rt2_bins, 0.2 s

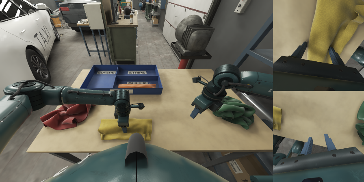R 361 -279 131, 0 0 -100, 50 -87 0, 40. L 370 60 14, 1 1 -100, -100 -1 -1, 73. Base. Head 0 45. Camera 111 0 526, 71 0 -71, 0 -100 0

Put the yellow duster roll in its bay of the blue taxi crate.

0 128 128 128 128 128 128 162 128 128 128 128 128 128 96 128 128 128 128 128
